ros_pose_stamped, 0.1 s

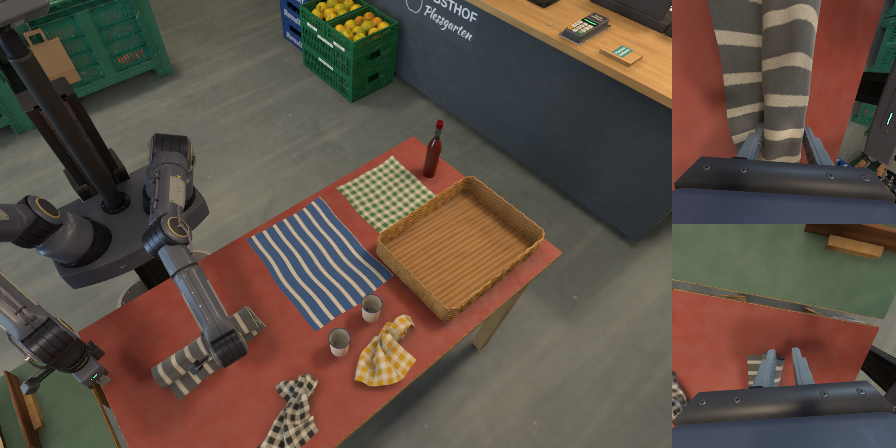R 508 -236 171, 0 0 -100, -97 -25 0, 22. L 531 36 37, -58 1 -81, -81 1 58, 51. Base. Camera 1118 1 1216, -47 36 -80, 62 78 -1
right_pose: {position: {x: 0.5081, y: -0.2359, z: 0.1713}, orientation: {x: 0.790, y: -0.613, z: -0.002, w: 0.001}}
right_gripper: {position: 0.0222}
left_pose: {position: {x: 0.5313, y: 0.0357, z: 0.0372}, orientation: {x: 0.669, y: -0.678, z: -0.218, w: 0.213}}
left_gripper: {position: 0.0514}
base: {forward: 0.0000, left: 0.0000, turn_left: 0.000}

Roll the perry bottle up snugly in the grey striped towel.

right_pose: {position: {x: 0.5081, y: -0.2360, z: 0.1712}, orientation: {x: 0.790, y: -0.613, z: -0.002, w: 0.001}}
left_pose: {position: {x: 0.5307, y: 0.0361, z: 0.0372}, orientation: {x: 0.668, y: -0.678, z: -0.219, w: 0.214}}
left_gripper: {position: 0.0664}
